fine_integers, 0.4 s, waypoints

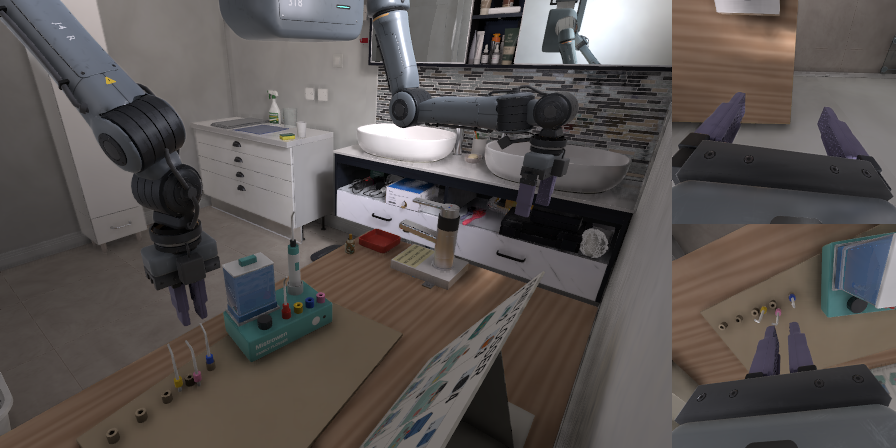R 308 -450 949, 0 0 -100, -1 100 0, 16. L 518 266 1013, 0 0 -100, 0 100 0, 94. Base. Camera 823 -595 1320, -69 60 -41, 65 76 0
30812,-45022,94919,140,-31367,-46,1638,51756,26554,101339,6,31412,-11,9400,0,0,0

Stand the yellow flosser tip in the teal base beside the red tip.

30471,-49338,93046,277,-31366,-46,1638,51770,26568,101315,5,31414,-1,9400,-5,2,0
